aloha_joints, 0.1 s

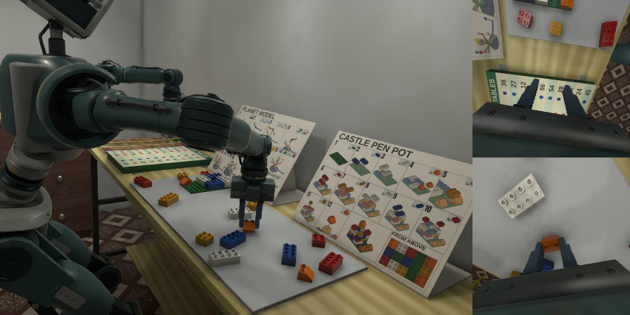R joints 99 68 -116 106 -91 72 -17, 422 -348 35, 0 0 -100, 82 -58 0, 30. L joints 99 51 -92 108 97 -92 -38, 437 213 160, 0 0 -100, -100 10 0, 48. Torso joints 307. Base. Camera -106 -1029 441, 55 80 -26, 83 -55 8
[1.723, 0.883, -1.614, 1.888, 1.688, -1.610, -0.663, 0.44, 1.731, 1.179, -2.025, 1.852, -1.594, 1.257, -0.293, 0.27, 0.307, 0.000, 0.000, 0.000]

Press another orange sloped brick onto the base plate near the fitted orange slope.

[1.685, 0.801, -1.625, 1.810, 1.658, -1.579, -0.663, 0.44, 1.759, 1.152, -1.995, 1.890, -1.574, 1.305, -0.173, 0.00, 0.307, 0.000, 0.000, 0.000]
